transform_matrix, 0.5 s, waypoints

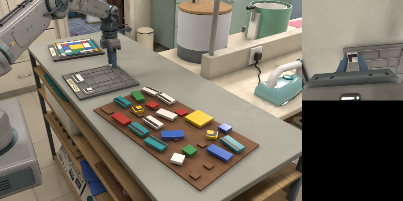R 594 450 34, 1 0 -100, 3 -100 0, 31. Base. Camera 158 -732 561, 41 76 -51, 88 -48 0
matrix: 0.999 0.032 0.005 0.594 0.032 -0.999 0.001 0.450 0.005 -0.001 -1.000 0.034; gripper: 0.031
base: 0.000 0.000 0.000

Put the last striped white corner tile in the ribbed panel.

matrix: 0.999 0.032 0.001 0.594 0.032 -0.999 0.001 0.451 0.001 -0.001 -1.000 0.037; gripper: 0.000
